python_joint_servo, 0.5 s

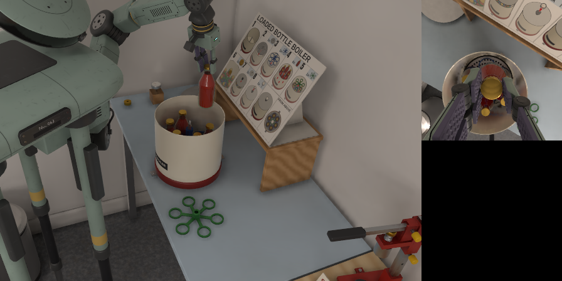R joints -38 115 52 106 68 113 102, 610 -137 1133, 24 0 -97, 0 -100 0, 26. Torso joints 610. Base. Camera -390 -830 1810, 65 43 -63, 59 -81 6
arm.servo_j([-0.669, 2.002, 0.905, 1.844, 1.180, 1.973, 1.772])
arm.gripper.move(0.026)
torso.move(0.610)
base.move(0.000, 0.000, 0.000)

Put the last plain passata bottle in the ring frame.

arm.servo_j([-0.712, 1.991, 0.905, 1.851, 1.182, 1.971, 1.822])
arm.gripper.move(0.017)
